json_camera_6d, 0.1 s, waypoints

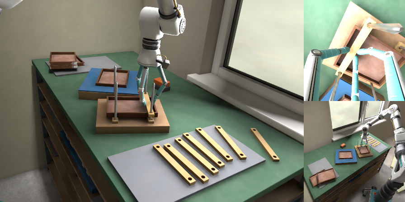R -20 3 946, -8 89 45, -99 -1 -17, 18, tips 0 -20 199, 10 9 198, -9 9 198. Base. Camera 1290, 8 -89 -44
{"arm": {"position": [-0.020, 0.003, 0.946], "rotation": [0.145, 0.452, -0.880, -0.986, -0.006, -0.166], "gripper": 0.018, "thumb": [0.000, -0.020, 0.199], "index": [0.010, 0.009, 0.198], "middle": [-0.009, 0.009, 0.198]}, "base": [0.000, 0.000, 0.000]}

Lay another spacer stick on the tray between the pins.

{"arm": {"position": [-0.020, 0.003, 0.946], "rotation": [0.145, 0.452, -0.880, -0.986, -0.007, -0.166], "gripper": 0.003, "thumb": [0.000, -0.014, 0.198], "index": [0.008, 0.005, 0.197], "middle": [-0.007, 0.005, 0.197]}, "base": [0.000, 0.000, -0.001]}
